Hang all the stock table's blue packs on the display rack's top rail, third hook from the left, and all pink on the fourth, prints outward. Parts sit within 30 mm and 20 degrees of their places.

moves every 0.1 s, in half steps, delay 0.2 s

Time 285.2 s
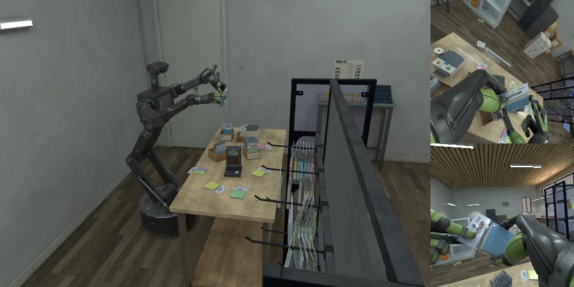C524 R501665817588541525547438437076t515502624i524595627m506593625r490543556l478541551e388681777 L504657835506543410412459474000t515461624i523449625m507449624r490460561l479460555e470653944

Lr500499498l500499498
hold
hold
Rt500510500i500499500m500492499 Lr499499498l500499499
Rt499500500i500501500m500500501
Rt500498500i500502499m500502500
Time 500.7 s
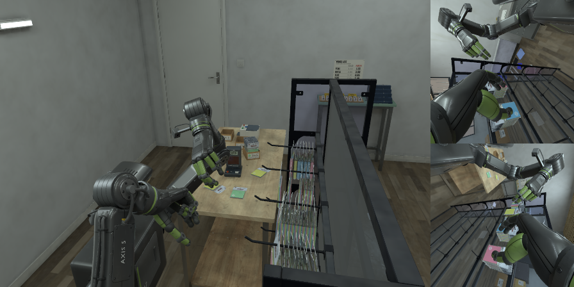C524 R476621407557582491515500599052t515513624i524580625m507580625r490541566l478539559e444641346 L492621468554582480535500594052t515487624i523420626m506419625r490460566l479461560e491638543

hold
R498498500
hold
hold
hold
hold
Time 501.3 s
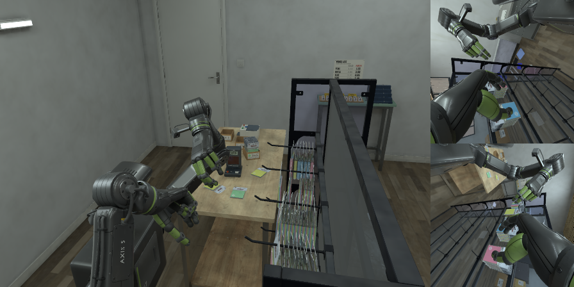C524 R476621407557582491515500599052t515513624i524580625m507580625r490541566l478539559e444641346 L492621468554582480535500594052t515487624i523420626m506419625r490460566l479461560e491638543

hold
hold
hold
hold
hold
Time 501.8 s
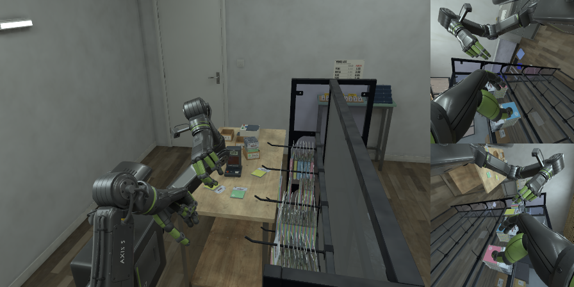C524 R476621407557582491515500599052t515513624i524580625m507580625r490541566l478539559e444641346 L492621468554582480535500594052t515487624i523420626m506419625r490460566l479461560e491638543

done
